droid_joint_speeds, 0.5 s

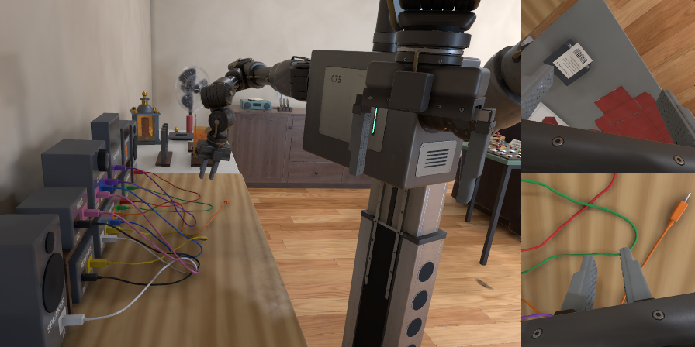R joints 81 93 -101 139 -78 -30 51, 268 -522 122, 15 -20 -97, -98 8 -17, 26. L joints 152 50 -133 117 -83 36 165, 413 397 414, 0 0 -100, -34 94 0, 110. Torso joints 785. Base. Camera 768 669 534, -49 -82 -29, -86 50 6

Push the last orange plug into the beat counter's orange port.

[-0.28, -0.01, -0.18, -0.23, 0.17, 0.12, 0.83, 0.77, 0.00, 0.00, 0.00, 0.00, 0.00, 0.00, 0.00, 0.00, 0.000, 0.000, 0.000, 0.000]
